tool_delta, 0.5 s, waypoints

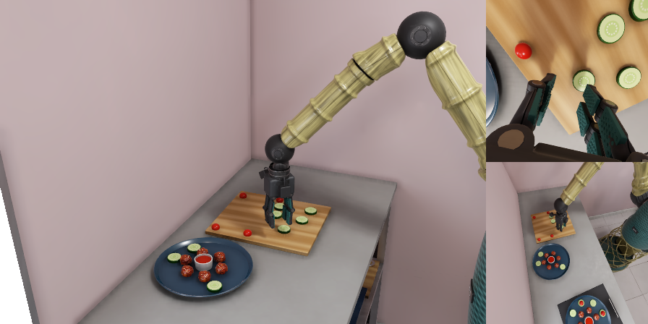R 101 783 1331, 0 100 0, 94 0 34, 45. Base. Camera 1659, 0 41 91, 100 1 0

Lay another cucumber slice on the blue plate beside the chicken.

R518527506499500500500 B500500500
